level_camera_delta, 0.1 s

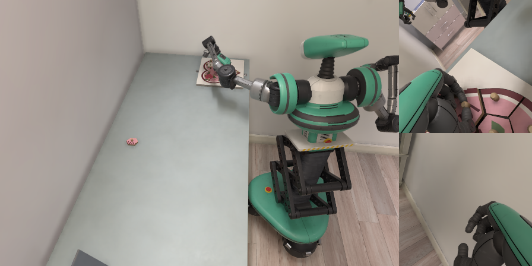R 955 1057 1506, 1 100 1, -38 0 92, 10, tips 18 29 107, 18 65 108, 6 43 74, -10 40 66, -21 39 59. L 154 1097 1617, 2 100 -2, -93 2 37, 2, tips 18 -34 106, 18 -57 108, 7 -44 67, -10 -41 60, -21 -40 54. Base. Camera 1942, 0 70 71, 100 0 0

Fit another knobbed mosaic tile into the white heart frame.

R500500500t500500500i500500500m500500500r500500500l500500500 L500500500501500500499t501497499i500504498m500500500r500500500l500500501 B500500500
